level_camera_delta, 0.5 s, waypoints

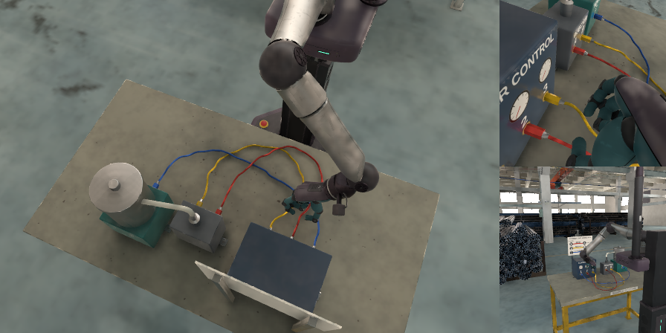R 115 1076 325, -16 91 -38, -92 1 40, 16, tips 17 25 107, 17 69 108, 6 44 74, -10 40 66, -22 40 59. Base. Camera 1209, -2 91 41, 100 3 0

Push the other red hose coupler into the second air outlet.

R519455544501500501501t500500500i500500500m499500500r500500499l501499501 B500500500
